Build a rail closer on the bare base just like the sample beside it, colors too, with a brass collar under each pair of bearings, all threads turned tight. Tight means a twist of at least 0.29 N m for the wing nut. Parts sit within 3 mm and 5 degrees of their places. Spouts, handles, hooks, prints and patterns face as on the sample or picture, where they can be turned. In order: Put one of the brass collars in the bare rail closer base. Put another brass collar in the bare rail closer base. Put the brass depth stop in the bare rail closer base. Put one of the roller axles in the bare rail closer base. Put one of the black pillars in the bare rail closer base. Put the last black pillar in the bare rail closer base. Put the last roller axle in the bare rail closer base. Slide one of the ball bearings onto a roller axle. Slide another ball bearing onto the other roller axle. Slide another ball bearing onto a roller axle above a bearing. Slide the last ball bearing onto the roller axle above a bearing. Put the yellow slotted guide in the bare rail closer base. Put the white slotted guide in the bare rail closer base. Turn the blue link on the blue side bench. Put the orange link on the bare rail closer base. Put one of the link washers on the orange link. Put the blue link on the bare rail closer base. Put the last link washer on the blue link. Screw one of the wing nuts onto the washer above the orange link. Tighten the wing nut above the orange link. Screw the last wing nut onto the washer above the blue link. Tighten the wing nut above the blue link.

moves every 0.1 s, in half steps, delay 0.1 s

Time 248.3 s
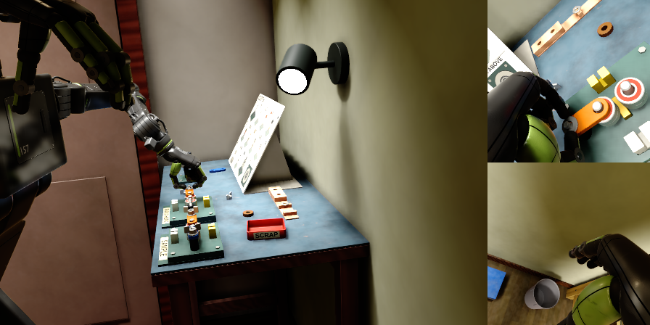C515 R459503367500600501600500495096t515488623i521606624m504606625r487607622l472604602e378503363 L455595558500600499400500490007t517469606i518437608m506456569r490459561l479460555e396525622

Lt500504501i499496499
hold
Lt500502500i500498500
L497494503500498500500m500500501r500500501l500500501
L497486503m500500503r500500502l500500502
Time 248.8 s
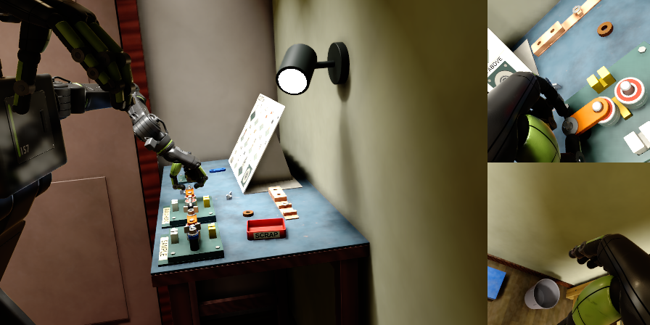C515 R459503367500600501600500495096t515488623i521606624m504606625r487607622l472604602e378503363 L455595558500600499401500490013t517473607i517433607m506456569r490459561l479460555e396525622

L498480509500496500500t499504500i499496500m500500504
L500474524500488500500m500500504r500500502l500500502
L503474545500476500500r500500502
L505480566500464500500t500501500
L506486583500456500500m500500501r499500502l500501501
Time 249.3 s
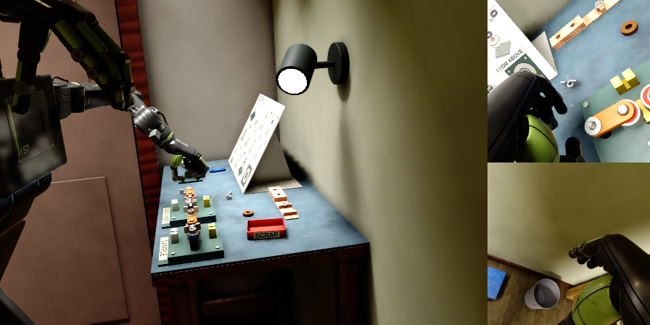C515 R459503367500600501600500495096t515488623i521606624m504606625r487607622l472604602e378503363 L456589565500600499403500476018t517476606i517430607m506457573r491459564l478460558e392524624

L506492593500452500500
L506496596500448500500r500501501
L507496597500448500500l501500501
L507496597501448499500
L507494597501448499500
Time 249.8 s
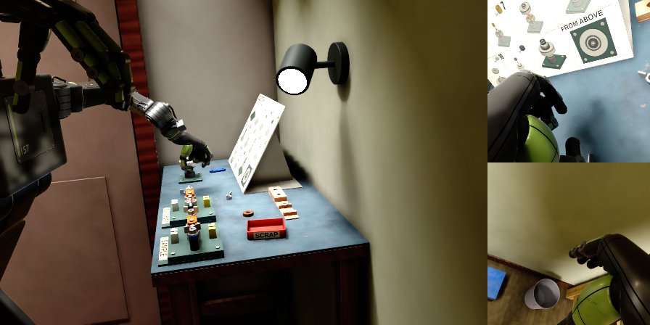C515 R459503367500600501600500495096t515488623i521606624m504606625r487607622l472604602e378503363 L458588590501600498424499435018t517476606i517429607m506457574r490460566l479461559e384522626

L507496597501448501500
L507496597501448501500
L506496596500448500500
L506494596500448500500
L507496597501448501500
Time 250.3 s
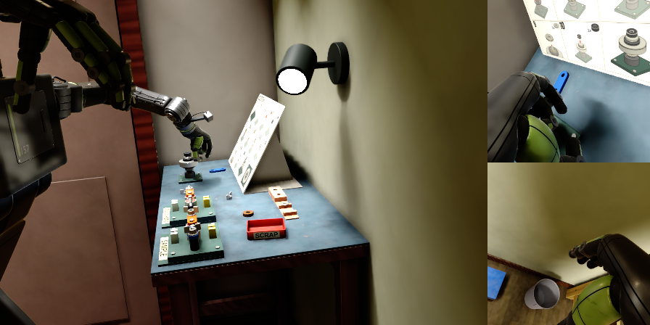C515 R459503368500600501600500495096t515488623i521606624m504606625r487607622l472604602e378503363 L461587617501600498465499406018t517476606i517429607m506457574r490460566l479461560e383522627

L509496596503448500500
L507496594501448499500e529498494
L507500589500452500500e534498492
L505510579501458501500e536500489
L504526559503468500500
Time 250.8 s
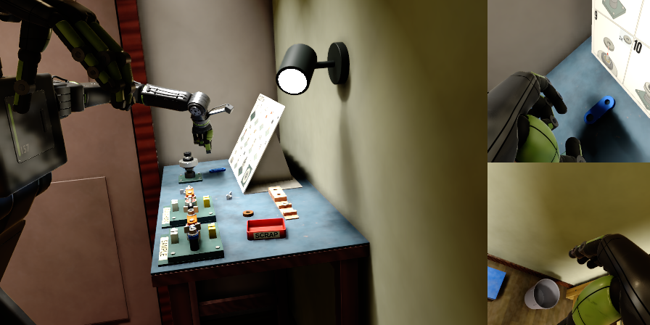C515 R459503368500600501600500495096t515488623i521606624m504606625r487607622l472604602e377503363 L463587643501600499511499401018t517476606i517429607m506457574r490460566l479461560e389522625

L501540538501478499500
L500554518
L499556507
L497546500501500499500
L499530499
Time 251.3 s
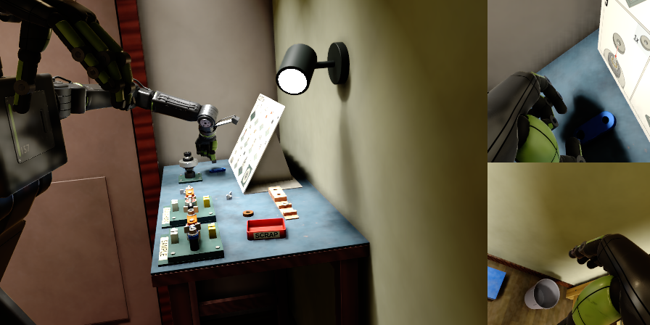C515 R459503368500600501600500495096t515488623i521606624m504606625r487607622l472604602e377503363 L464600650501600499525499403018t517476606i517429607m506457574r490460566l479461560e397525622

L499512499
hold
L497498500
hold
L500500500
L506502500
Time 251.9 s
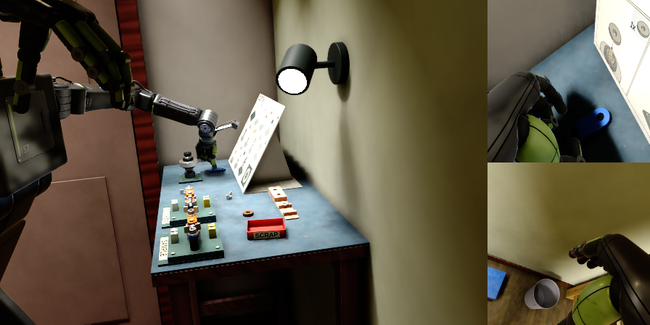C515 R459503368500600501600500495096t515488623i521606624m504606625r487607622l472604602e377503363 L464603650501600500525499403018t517476606i517429607m506457574r490460566l479461560e398526622

L510506501
L514514502
L513522501
L506522500501500501500
L500516500
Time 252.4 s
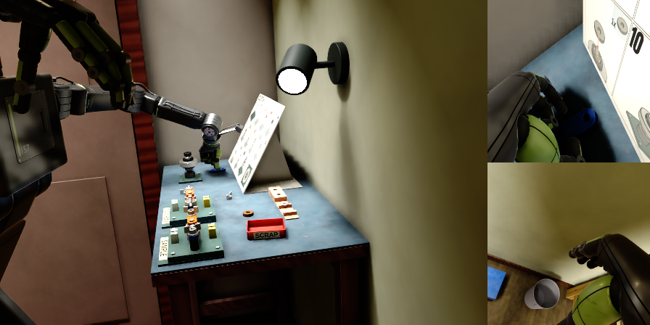C515 R459503368500600501600500495096t515488623i521606624m504606625r487607622l472604602e377503363 L467608650501600500525499403018t517476606i517429607m506457574r490460566l479461560e401528620

L499506501
L497500500
Li500500501
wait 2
L499502499
Lt501495500i501505501
hold
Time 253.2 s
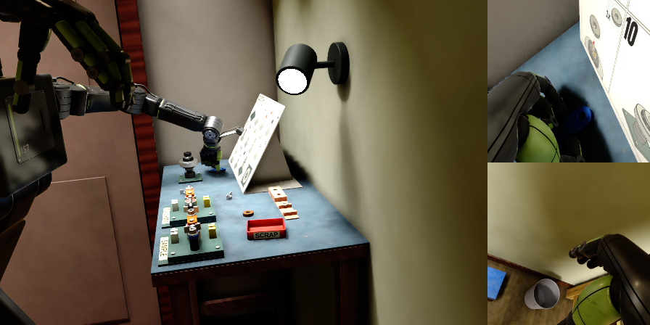C515 R459503368500600501600500495096t515488623i521606624m504606625r487607622l472604602e377503363 L467609650501600501525500403018t517476606i517430607m506457574r490460566l479461560e403530619

hold
Lt500498500i500505500
L500502500i500505500
Lt500502500i499500500
L499504499t500500499i500501499m500500499r500500499l500500499
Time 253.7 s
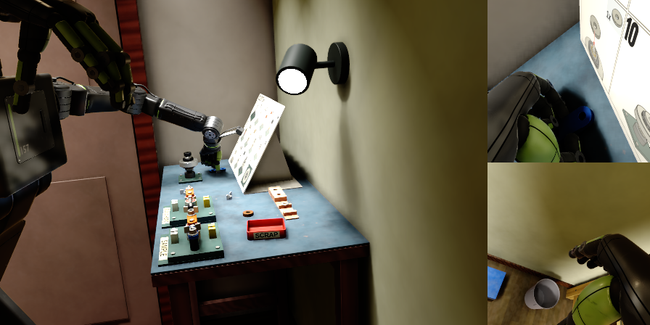C515 R459503367500600501600500495096t515488623i521606624m504606625r487607622l472604602e377503363 L467609651501600501525500403011t517472606i518437608m506457574r490460566l479461560e403530619

Lm500500497r500500497l500500497
L499502499t500498500i500502500
Lm500500497r500500497
Lm500500497r500499498l500499498
hold
hold
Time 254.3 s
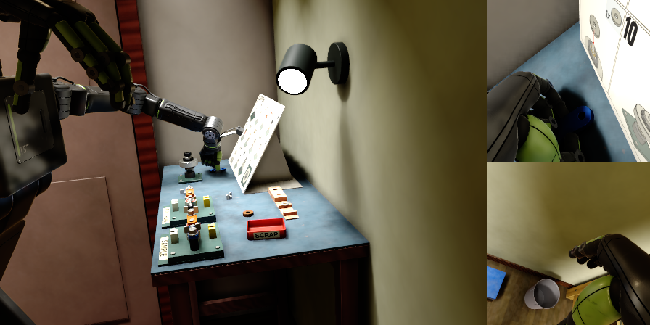C515 R459503367500600501600500495096t515488623i521606624m504606625r487607622l472604602e377503363 L467609650501600501525500403010t517471606i518436607m506457570r490460562l479460556e403530619

L497490500
L497478500
L499458499499502499500
L498444493499504499500
L496440475500510500500
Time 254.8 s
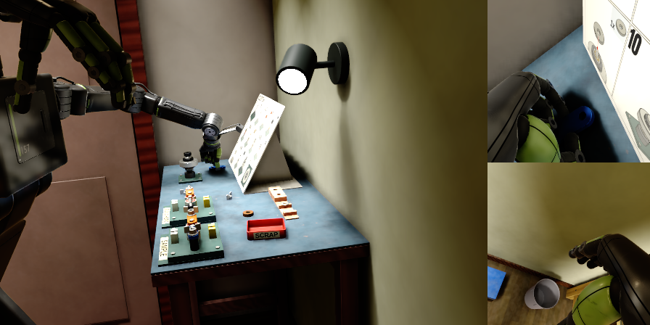C515 R459503368500600501600500495096t515488623i521606624m504606625r487607622l472604602e377503363 L467605650501600500524500403010t517471606i518436608m506457569r490459562l479460555e401528620

L496448454500518500500
L494464428500528500500i500503499m500500499r499499499
L492478410500536500500
L491486401500542500500
L490488397499542501500
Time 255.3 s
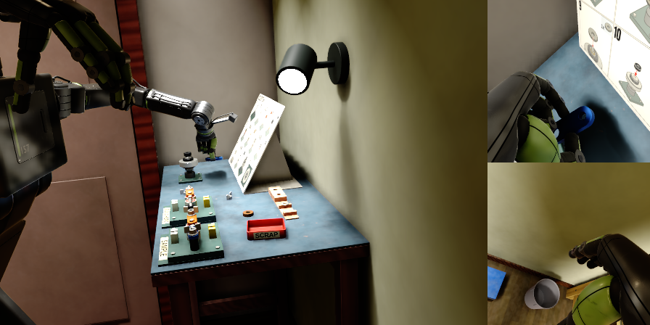C515 R459503368500600501600500495096t515488623i521606624m504606625r487607622l472604602e377503363 L466594635501600500504500400010t517471606i518437608m506457568r490459561l479459555e393524624

L491488396499542501500
L491488396500542500500
L491490396499542499500e507496498
L491490396497544500500e515492495
L492488397499544501500e519498493
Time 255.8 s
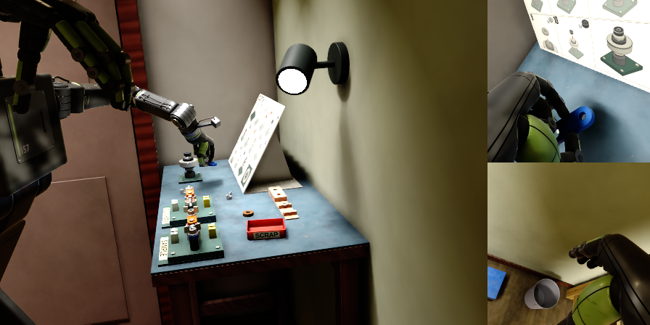C515 R459503368500600501600500495096t515488623i521606624m504606625r487607622l472604602e377503363 L464591607501600500464500407010t517471606i518437608m506457568r490459561l478459555e391523624

L492488397499542501500
L491488396499542499500
L491488396499542499500
L491488396500542500500
L492488397499544501500e547504477
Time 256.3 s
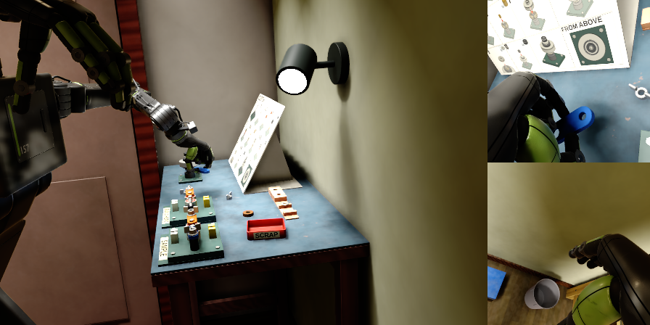C515 R459503367500600501600500495096t515488623i521606624m504606625r487607622l472604602e377503363 L462588578501600499430500429010t517471606i518437608m506457568r490459561l478459555e399524621

L492490397497544500500e548498476
L492488397499542499500e555500468
L491490399500542500500e557506463
L491492401500540500500e557506460
L492502415499534499500e547506465
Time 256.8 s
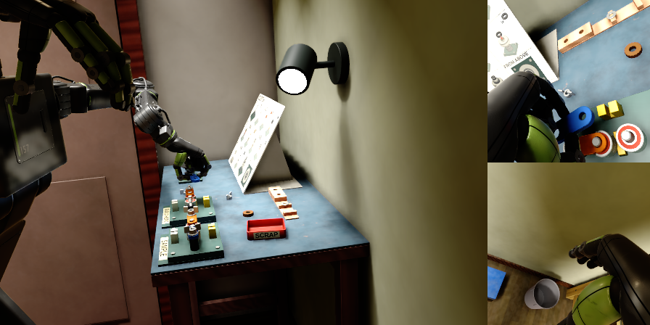C515 R459503367500600501600500495096t515488623i521606624m504606625r487607622l472604602e377503363 L460585549500600499407500462010t517471606i518437608m506457568r490459561l478459555e413525613

L493512435497528500500
L495520461499518501500
L497522482500508500500
L498514496
hold
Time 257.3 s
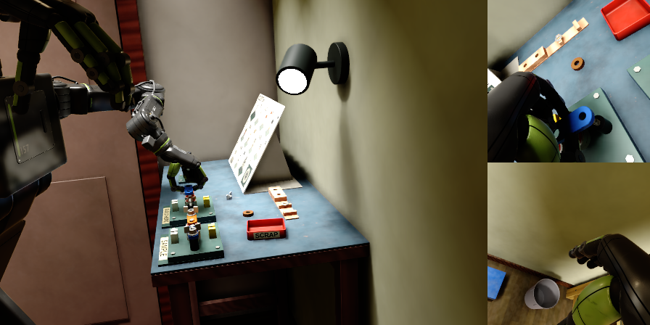C515 R459503367500600501600500495096t515488623i521606624m504606625r487607622l472604602e377503363 L458589533500600499401500483010t517471606i518437608m506457568r490459561l478459555e422528605

L497498503499500499500
hold
hold
L499500501
L500504503
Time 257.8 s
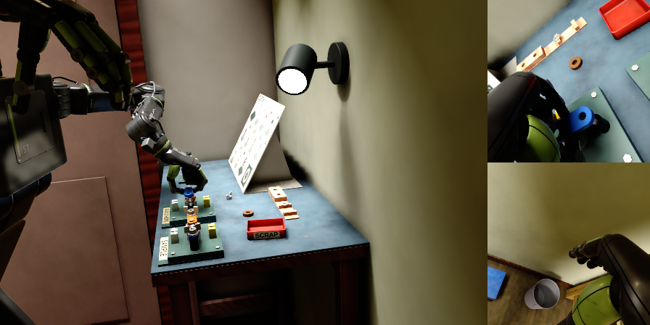C515 R459503367500600501600500495096t515488623i521606624m504606625r487607622l472604602e377503363 L458590533500600499401500484010t517471606i518437608m506457568r490459561l478459555e422529606

L503506503
L502508504
L500508503
L497508503
L499508501
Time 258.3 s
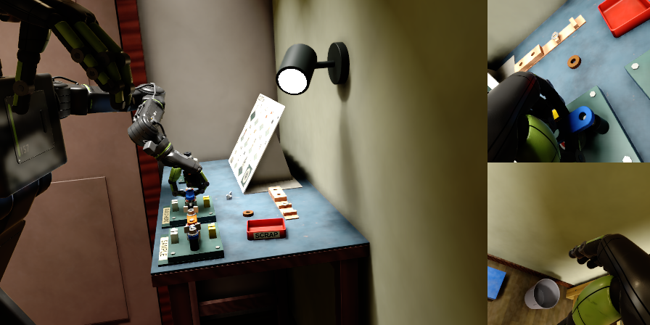C515 R459503367500600501600500495096t515488623i521606624m504606625r487607622l472604602e377503363 L459592533500600499401500484010t517471606i518437608m506457568r490459561l478459555e422530605

L499510501
L499510501
L497508503
L497508503
L497510503
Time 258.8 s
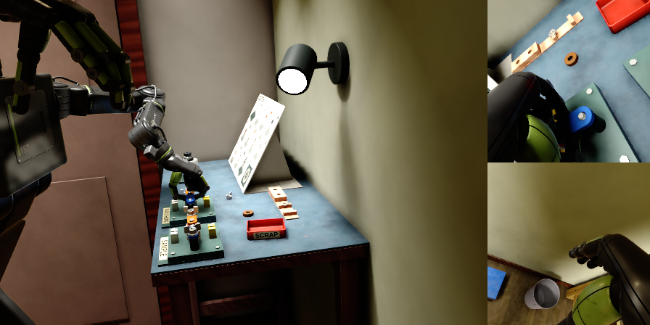C515 R459503367500600501600500495096t515488623i521606624m504606625r487607622l472604602e377503363 L459595534500600499401500484010t517472606i518437608m506457568r490459561l478459555e422531605

L499508501
L499504501
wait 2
Li500502499
Li500501500
Lt500501500i500499500
Lt500503501i500497500
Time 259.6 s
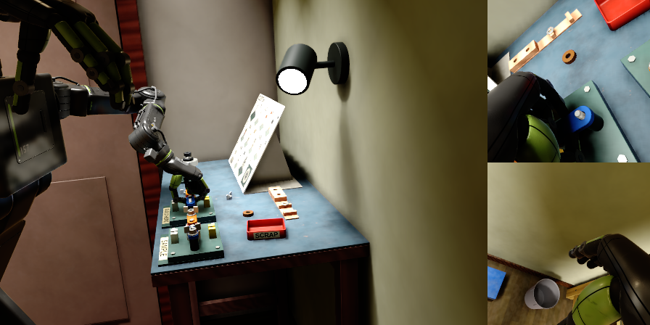C515 R459503367500600501600500495096t515488623i521606624m504606625r487607622l472604602e377503363 L459597534500600499401500484010t517472606i518436608m506457568r490459561l478459555e422532605

Lt500505502i500496500
Lt499504500
Lt500501499i500497500m500500502r500500502l500500501
Lm500500504l500500502
Li499499500m500500505
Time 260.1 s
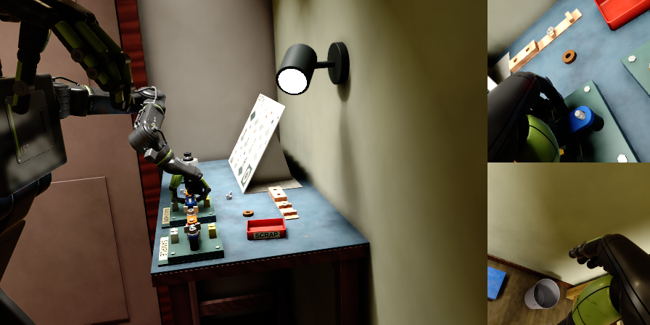C515 R459503367500600501600500495096t515488623i521606624m504606625r487607622l472604602e377503363 L459597534500600499401500484017t517476607i518432608m506457569r490459562l478459556e422532605

L499490501r500500502l500500502
L501480501500502500500t500497500i500503500m500500503r500501503l501501503
L516474503500508500500i500502499m500500501r500501502l501501501
L534474506500516500500i500502500m500500501r500501502l501501501
L559482509500526500500i500502499m500500499r501500500e492474512
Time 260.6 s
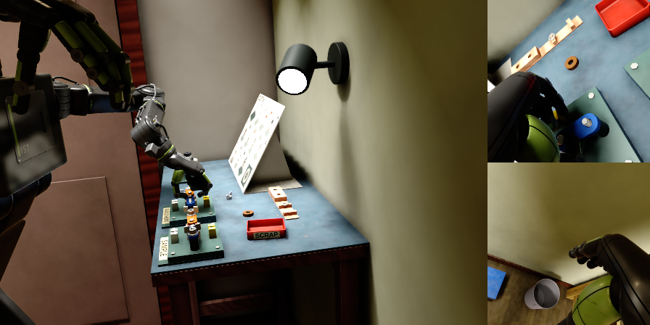C515 R459503367500600501600500495096t515488623i521606624m504606625r487607622l472604602e377503363 L462593534500600499401500488013t517473606i517433607m506457574r490460565l479460559e421530606

L580492512500536500500i500501500m500499500r500500501e494474510
L592500514500542500500i500502500r500500499e498480506
L596506515499544499500i500500501m500500501r500500501e504486498
L597508514499544499500
L597506514499544499500
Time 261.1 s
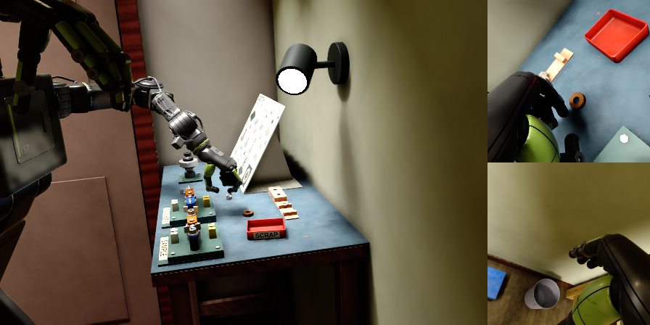C515 R459503367500600501600500495096t515488623i521606624m504606625r487607622l472604602e377503363 L485592537500600499403500523012t517472606i517434608m507456574r490460566l479461559e421525607

L592506514500542500500
L589506514499540499500e540494458
L586506512499538499500
L584504513500538497500
L577508512500536497500
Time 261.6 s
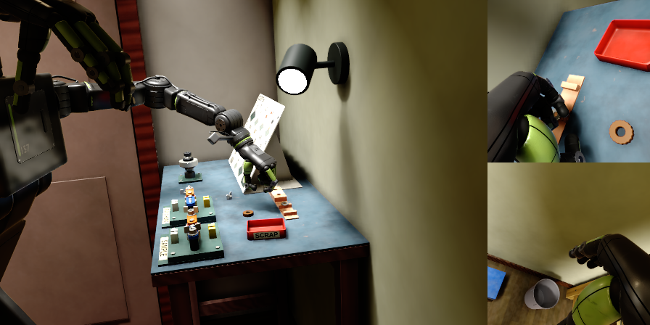C515 R459503367500600501600500495096t515488623i521606624m504606625r487607622l472604602e377503363 L511594540499600499418500557012t517472606i517434608m507457574r490460567l479461559e430524598

L567512512500530497500
L556518509501526499500
L539522508501520499500
L522524506500512497500
L509516505
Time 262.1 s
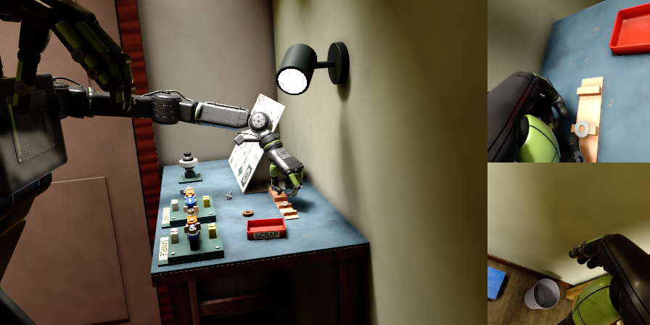C515 R459503367500600501600500495096t515488623i521606624m504606625r487607622l472604602e377503363 L526599542500600499434500575012t517472606i517434608m507457574r490460567l479461559e440535578

hold
L496498504500500500500
hold
hold
L496502499
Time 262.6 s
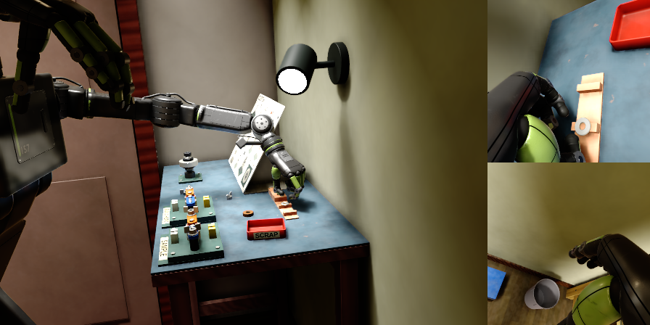C515 R459503367500600501600500495096t515488623i521606624m504606625r487607622l472604602e377503363 L527600542500600499435501576012t517472606i517434608m507457574r490460567l479461559e441536574

L494506498
L491512498
L490516499
L493516499
L494512500
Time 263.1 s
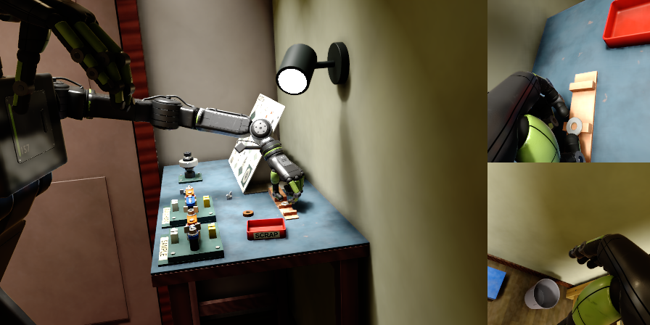C515 R459503367500600501600500495096t515488623i521606624m504606625r487607622l472604602e377503363 L526604541500600499435501576012t517472606i517434608m507457574r490460567l479461559e440538574

L496508499
hold
hold
L497496503t500495500i500505500
hold
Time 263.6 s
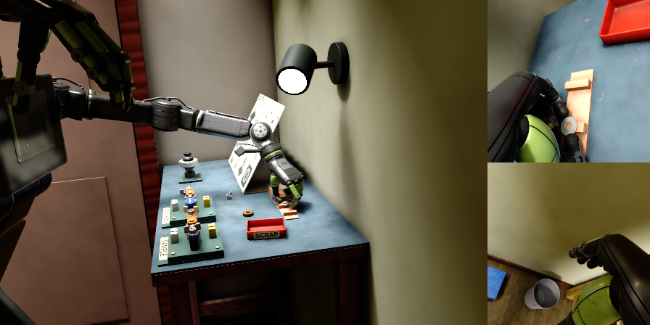C515 R459503367500600501600500495096t515488623i521606624m504606625r487607622l472604602e377503363 L526606541500600499435501576012t517472606i517434608m507457574r490460567l479461559e440539574

Li501505500
Lt500500499i500502498m500500499r500500499
Lm500500497r500500497l500500498
Lt501498498i501503498
Lt501497499m500500497r500500497l500500497
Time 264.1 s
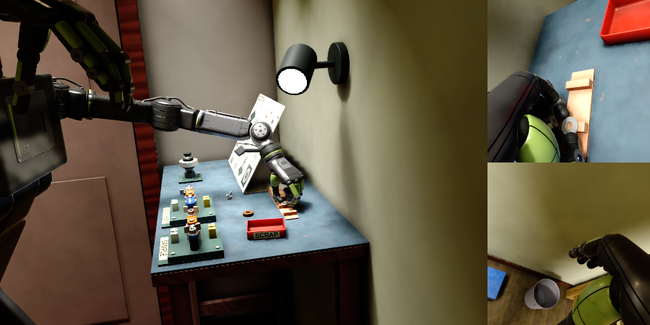C515 R459503367500600501600500495096t515488623i521606624m504606625r487607622l472604602e377503363 L526605541500600499435501576009t517471606i518438607m507457572r490460565l479461558e440539574

Li500502500m500500497r500500497
Ll500499498
L496498502m500500498r500499498
L494492500
L489482501501498499500
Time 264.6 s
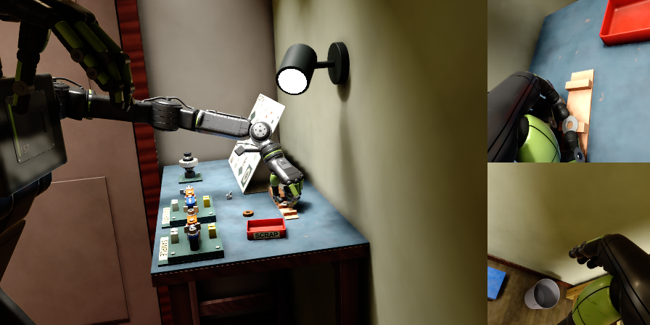C515 R459503367500600501600500495096t515488623i521606624m504606625r487607622l472604602e377503363 L525605541500600499435501576007t518469606i518437608m507456569r490459561l478460555e440539574

L473472497501492499500
L456468496500484500500e477460571
L437468490500478500500
L421472486499474501500
L414474483499472501500
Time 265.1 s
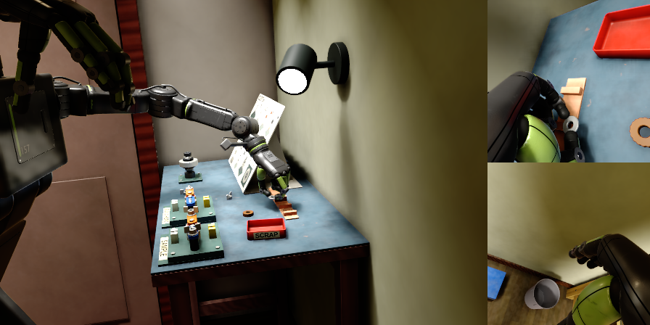C515 R459503367500600501600500495096t515488623i521606624m504606625r487607622l472604602e377503363 L515598539501600501426500567007t518469606i518437608m507457568r490459561l478460555e435530589

L408476480499470501500e468460549
L405476480499468501500e463484545
L401474482499466501500
L402470480500464500500
L400476481500464500500
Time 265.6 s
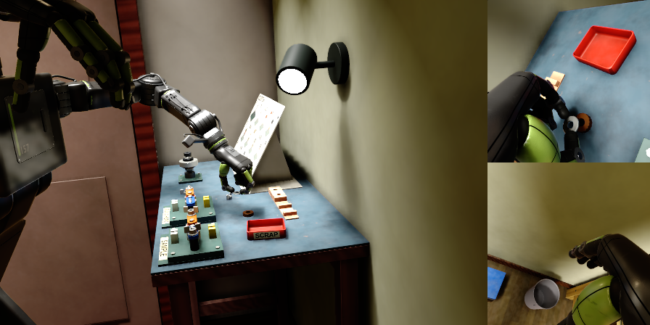C515 R459503367500600501600500495096t515488623i521606624m504606625r487607622l472604602e377503363 L489592534501600500410501543007t518469606i518437608m507457568r490459561l478460555e424522604

L402472480500466500500
L404476482499466501500e496498504
L413486484499470501500
L430500489500476503500
L453510490501484501500
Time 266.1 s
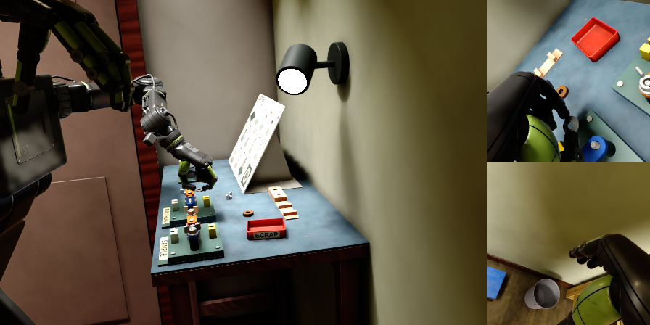C515 R459503367500600501600500495096t515488623i521606624m504606625r487607622l472604602e377503363 L465587529501600499401501514007t518469606i518437608m507457568r490459561l478460555e421523607

L473520495501490501500
L487518499
hold
hold
hold
L497500503
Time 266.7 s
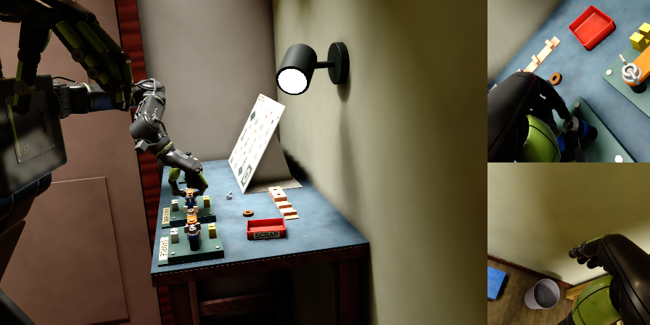C515 R459503367500600501600500495096t515488623i521606624m504606625r487607622l472604602e377503363 L460590528500600500400500507007t518469606i518437608m507457568r490459561l478460555e422526605

L499502504
L499506504
L497508503
L499510501
L499510501
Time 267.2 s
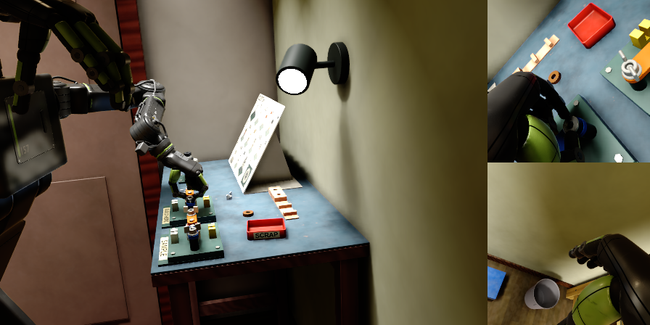C515 R459503367500600501600500495096t515488623i521606624m504606625r487607622l472604602e377503363 L460592529500600500400500507007t518469606i518437608m507457568r490459561l478460555e422527606

L499508501
L499508501
L497508503
hold
L499498501
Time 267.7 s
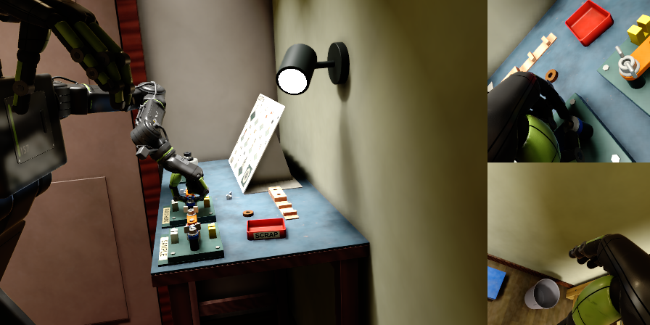C515 R459503367500600501600500495096t515488623i521606624m504606625r487607622l472604602e377503363 L460594528500600500400500507007t518469606i518437608m507457568r490459561l478460555e422528605

L499498501
hold
hold
hold
hold
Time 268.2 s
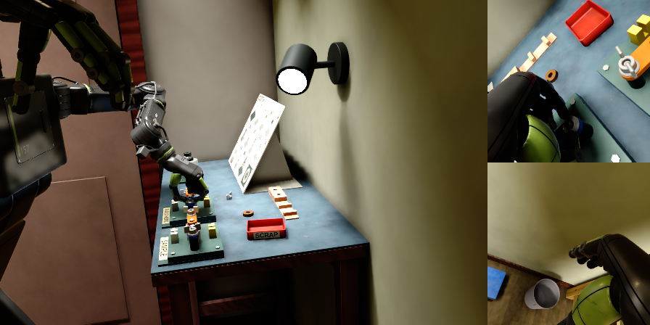C515 R459503367500600501600500495096t515488623i521606624m504606625r487607622l472604602e377503363 L460594528500600500400500507007t518469606i518437608m507457568r490459561l478460555e422528605

Lt499499500
L497498503i500501500
Lt500501500i500499500
Lt501503500i500497500
Lt500504501i499496500
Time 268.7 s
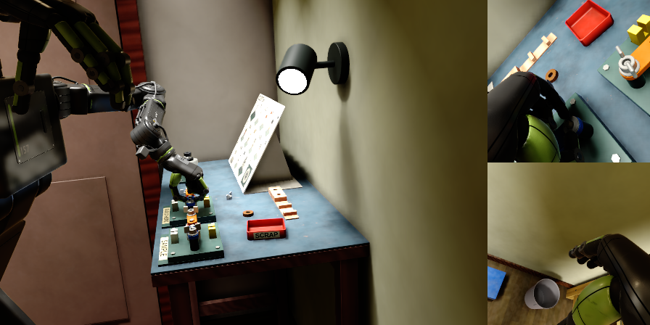C515 R459503367500600501600500495096t515488623i521606624m504606625r487607622l472604602e377503363 L460594528500600500400500507008t517470606i518437608m507457568r490459561l478460555e422528605

Lt500503500m500500502r500500501l500500501
Li500498500m500500504r500500502l500501502
Lm500500504r500501503l501501503
Lm500500503r500501503
L499494501m500500502l500500502
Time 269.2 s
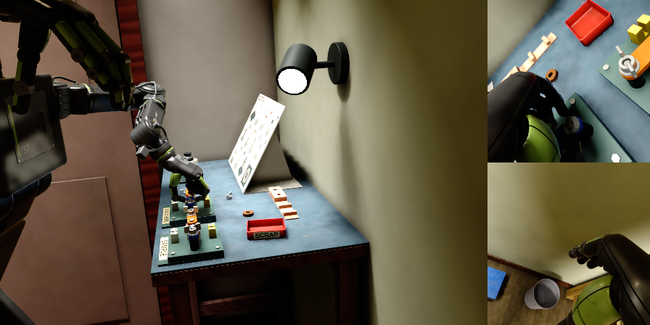C515 R459503367500600501600500495096t515488623i521606624m504606625r487607622l472604602e377503363 L460594529500600500400500507013t518473606i517433608m507457572r491460563l479461558e422528605

L499488501r499500502
L499478504500496500500l500500501
L501470508500492500500r500500501
L505462512500488500500
L507458517500482500500
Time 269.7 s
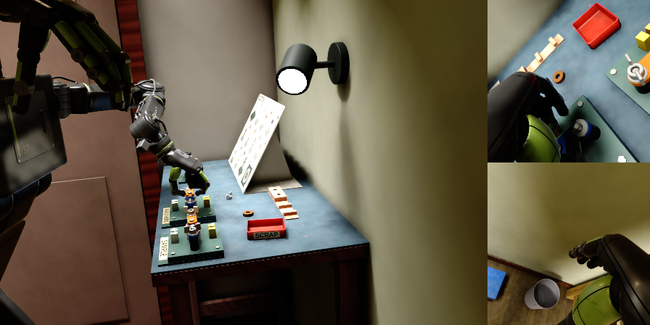C515 R459503367500600501600500495096t515488623i521606624m504606625r487607622l472604602e377503363 L460589529500600500400500503013t518473606i517433608m507457574r490460566l479461559e422527606

L508460521500478500500
L510466525500476500500
L510474522500478500500
L507480517500484500500
L502486510500492500500
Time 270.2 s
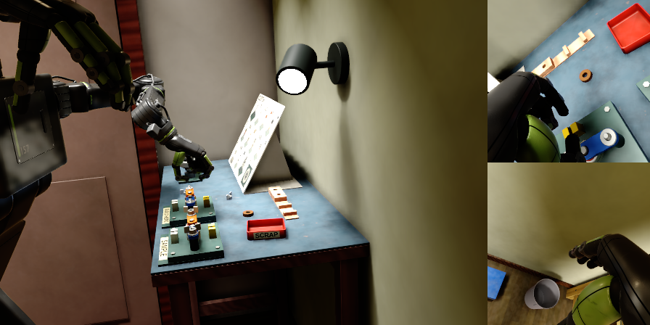C515 R459503367500600501600500495096t515488623i521606624m504606625r487607622l472604602e377503363 L463580535500600500401500484013t518473606i517433608m507457574r490460566l479461559e422523606

hold
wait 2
Lt500501502i499498503
Lt501508511i498489512
Lt500521517i497474516
Lt499532514i499467511
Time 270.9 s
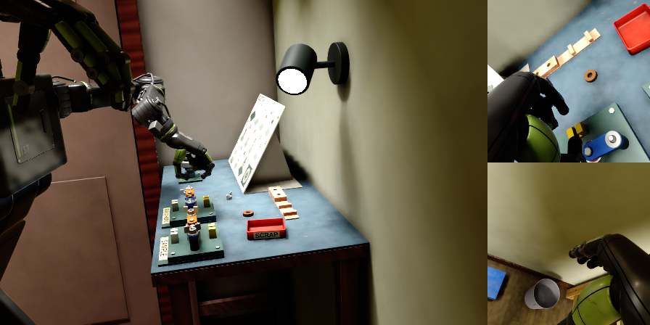C515 R459503367500600501600500495096t515488623i521606624m504606625r487607622l472604602e377503363 L463579535500600500402500482022t518478614i516425617m507457574r490460566l479461559e422522606

Lt498529506i500478504
Li501488499
Lt498508498
hold
hold
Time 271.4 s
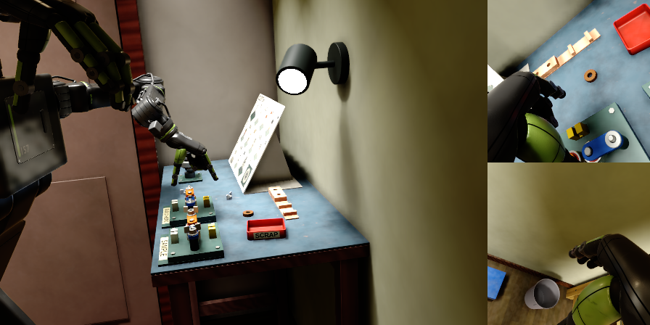C515 R459503367500600501600500495096t515488623i521606624m504606625r487607622l472604602e377503363 L463579535500600500402500482070t516511623i515396624m507457574r490460566l479461559e422522606

hold
hold
L504502511499490499500t500489502i500506501
L510506522499482499500t500482502i500512501e499500501
L519514539500468500500t500483501i500512500
L527520554500454500500t500488500i500508499
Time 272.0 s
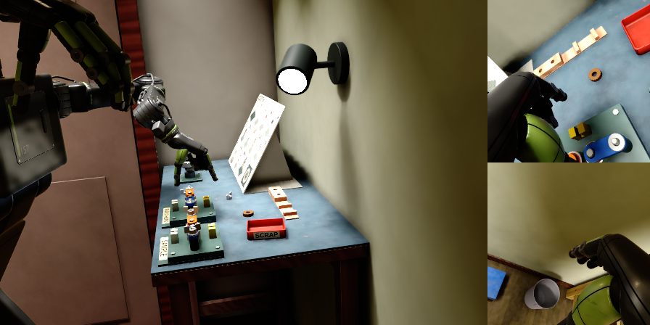C515 R459503367500600501600500495096t515488623i521606624m504606625r487607622l472604602e377503363 L465580537500600499403500475058t515503624i515403626m507457574r490460566l479461559e422522606

L532526566500444500500t500488500i500509500
L537528576500438500500i500512500e503508497
L540530578500434500500
L541528577500434497500t500496500i500502500
L537530570500440497500t500499500i500502500
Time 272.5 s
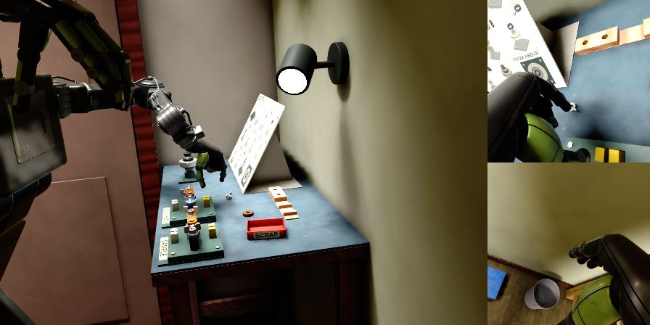C515 R459503367500600501600500495096t515488623i521606624m504606625r487607622l472604602e377503363 L474588555500600499429499429032t515486625i515420625m507457574r490460566l479461559e422525606

L531528562500448500500t500499500i500504500
L521524545500462500500t500501500i500501500
L513518528501476499500i499500500
L504510514501488499500i500499500
L500502506500496500500
